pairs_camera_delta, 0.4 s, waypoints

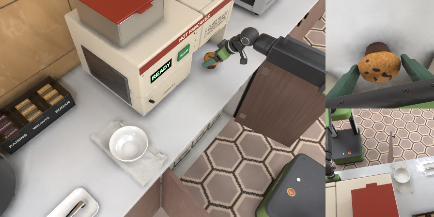R 234 -240 1248, -43 17 89, -63 65 -43, 91. Camera 953, 1 -55 -84

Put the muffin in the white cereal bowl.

position x=+0 y=+0 z=+0 rotation rx=+0.1 ry=-0.1 rz=+0.1 grip=-6
